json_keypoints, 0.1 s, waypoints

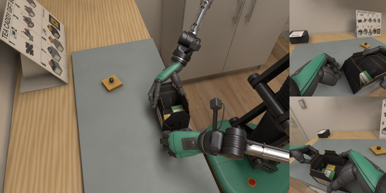R 511 -31 77, 3 71 -71, 100 -2 1, 96, tips 16 -9 124, 22 105 124, 4 99 126, -12 98 123, -28 105 102. L 535 83 63, -4 -64 -77, -100 6 1, 3, tips 17 -43 121, 21 -61 124, 5 -61 124, -12 -61 121, -28 -63 109. Base. Camera 712 455 742, -14 -62 -77, -97 25 -2
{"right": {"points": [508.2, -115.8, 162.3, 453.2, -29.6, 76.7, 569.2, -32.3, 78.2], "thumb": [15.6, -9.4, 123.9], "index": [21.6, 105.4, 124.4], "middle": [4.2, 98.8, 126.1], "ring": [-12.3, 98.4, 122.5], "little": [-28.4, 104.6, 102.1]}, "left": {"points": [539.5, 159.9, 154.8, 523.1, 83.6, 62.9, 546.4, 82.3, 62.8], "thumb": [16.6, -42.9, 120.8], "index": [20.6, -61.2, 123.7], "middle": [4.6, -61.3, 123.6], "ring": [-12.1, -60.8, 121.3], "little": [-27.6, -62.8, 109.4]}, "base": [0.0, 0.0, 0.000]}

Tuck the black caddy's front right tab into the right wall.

{"right": {"points": [508.5, -116.2, 158.5, 460.6, -30.0, 73.3, 561.7, -33.3, 73.3], "thumb": [14.7, 6.3, 126.6], "index": [20.3, 95.9, 127.1], "middle": [4.5, 95.8, 126.5], "ring": [-12.9, 97.1, 122.5], "little": [-28.6, 105.5, 101.6]}, "left": {"points": [511.1, 149.0, 153.8, 514.8, 71.3, 61.4, 541.8, 77.8, 61.1], "thumb": [15.8, -40.2, 122.2], "index": [20.7, -61.5, 124.2], "middle": [4.2, -61.0, 123.6], "ring": [-12.1, -59.8, 121.3], "little": [-27.0, -61.8, 109.4]}, "base": [-0.5, 0.0, 0.000]}
